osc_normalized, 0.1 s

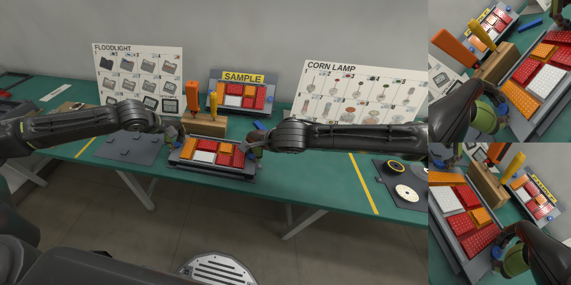R 470 -40 54, 0 -1 -100, 90 43 0, 26, tips 15 26 124, 24 68 125, 6 67 125, -10 41 66, -21 39 60. L 464 239 58, -1 0 -100, -96 28 1, 24, tips 17 -28 124, 24 -67 125, 5 -66 125, -10 -42 57, -22 -42 51. Base. Head 12 48. Camera 99 18 513, 65 14 -75, 21 -98 0

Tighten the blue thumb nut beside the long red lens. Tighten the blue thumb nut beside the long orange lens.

[0.000, 0.000, 0.000, 0.000, 0.000, 0.000, 0.45, 0.000, 0.000, 0.000, 0.000, 0.000, 0.000, 0.000, 0.000, 0.000, 0.000, 0.000, 0.000, 0.000, 0.000, 0.000, -0.003, 0.000, 0.003, -0.006, 0.002, 0.278, 0.49, 0.000, 0.000, 0.000, 0.000, 0.000, 0.000, 0.000, 0.000, 0.000, 0.000, 0.000, 0.000, 0.000, 0.000, 0.000, 0.000, 0.000, 0.000, 0.000, 0.000]
